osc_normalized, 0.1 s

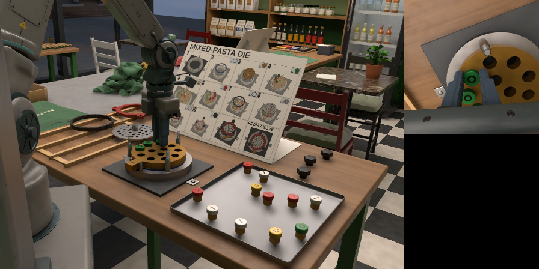R 381 -315 63, 1 -1 -100, -93 -35 -1, 22. Base. Camera -528 -142 437, 89 -28 -36, -29 -96 3

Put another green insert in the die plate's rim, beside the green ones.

[0.000, 0.001, -0.004, 0.000, 0.000, 0.000, 0.42, 0.000, 0.000, 0.000]
